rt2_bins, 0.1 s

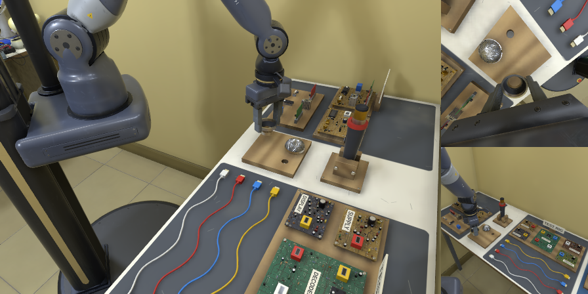R 462 -164 70, 0 -1 -100, -98 -19 0, 52. Base. Camera 131 -755 515, 25 75 -61, 93 -35 -6

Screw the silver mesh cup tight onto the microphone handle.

0 131 124 144 128 128 128 149 128 128 128
